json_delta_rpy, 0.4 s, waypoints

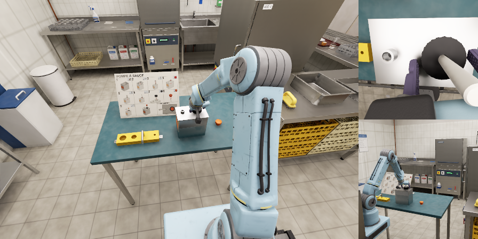R 632 23 1038, 44 9 -89, 23 -97 1, 71. Base. Camera 21 174 1578, 71 -9 -70, -13 -99 0

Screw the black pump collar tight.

{"arm": {"position": {"x": -13.7, "y": -12.3, "z": 0.0}, "rotation": {"roll": 0.7, "pitch": 0.0, "yaw": 29.2}}, "base": {"forward": 0.0, "left": 0.4, "turn_left": 0.0}}
